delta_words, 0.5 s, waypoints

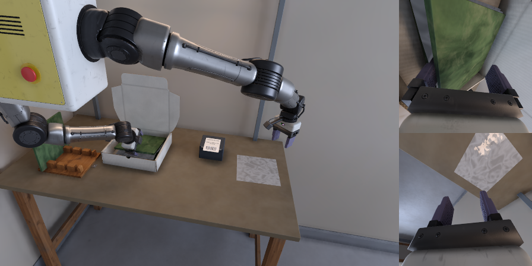R 377 572 895, 0 100 0, -60 0 80, 56. L -272 715 1033, 13 77 63, 14 -64 75, 94. Base. Camera 792, 3 53 85, 100 -5 0

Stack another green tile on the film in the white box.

R away 1 L left 2 down 12 near 10 tipnear 11 tipleft 2
